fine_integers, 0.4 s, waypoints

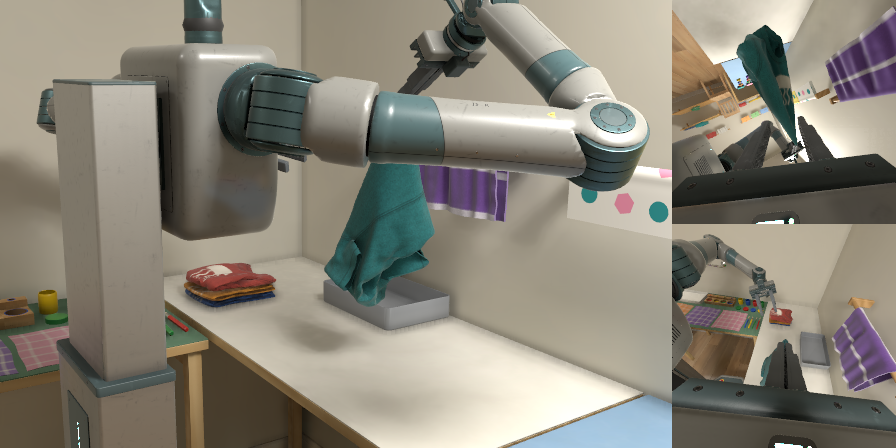R 451 -36 587, 1 82 -57, 100 -1 0, 2. L 376 265 434, 36 -92 -16, 91 31 28, 51. Base. Camera -461 -1163 631, 54 81 -20, 83 -55 1
45097,-3570,58654,-16447,-16347,-8654,182,37579,26500,43415,12015,13078,-6699,5122,0,0,0

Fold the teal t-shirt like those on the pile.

45075,-3233,58688,-16519,-16476,-8590,177,37608,26797,43348,11965,13065,-6718,5122,0,-4673,11
